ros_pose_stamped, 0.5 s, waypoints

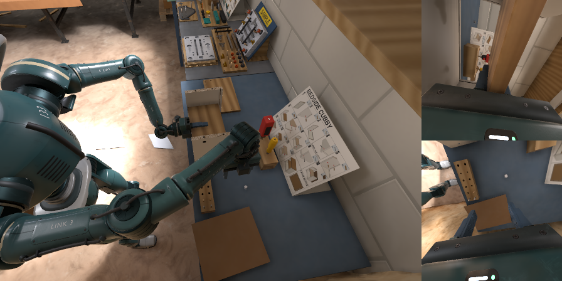R 627 -85 1095, 1 -4 -100, 100 6 1, 70. L 562 227 956, 100 0 0, 0 0 100, 16. Base. Camera 495 -328 1712, 9 53 -85, 99 -15 1
right_pose: {position: {x: 0.6267, y: -0.0855, z: 1.0952}, orientation: {x: 0.686, y: 0.727, z: -0.010, w: 0.019}}
right_gripper: {position: 0.0698}
left_pose: {position: {x: 0.5625, y: 0.2266, z: 0.9560}, orientation: {x: 0.500, y: 0.499, z: 0.502, w: 0.499}}
left_gripper: {position: 0.0159}
base: {forward: 0.0000, left: 0.0000, turn_left: 0.000}

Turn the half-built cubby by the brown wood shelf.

right_pose: {position: {x: 0.6265, y: -0.0858, z: 1.0956}, orientation: {x: 0.686, y: 0.727, z: -0.009, w: 0.019}}
left_pose: {position: {x: 0.5608, y: 0.2264, z: 0.9523}, orientation: {x: 0.502, y: 0.490, z: 0.511, w: 0.497}}
left_gripper: {position: 0.0399}
base: {forward: 0.0001, left: 0.0000, turn_left: 0.000}
